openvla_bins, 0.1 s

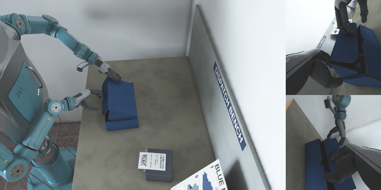R -223 42 1194, 64 44 63, 46 -88 15, 42, tips 15 18 125, 21 76 125, 4 75 124. L -145 -87 1277, 62 52 58, -54 -25 80, 44, tips 15 -17 124, 21 -76 125, 4 -76 125. Base. Camera 1046, -3 -65 -76

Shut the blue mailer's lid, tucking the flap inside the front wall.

133 129 131 128 128 128 115 128 128 128 128 128 128 128 128 128 129 128 128 130 130 132 114 128 128 128 128 128 128 128 128 128 128 128 128
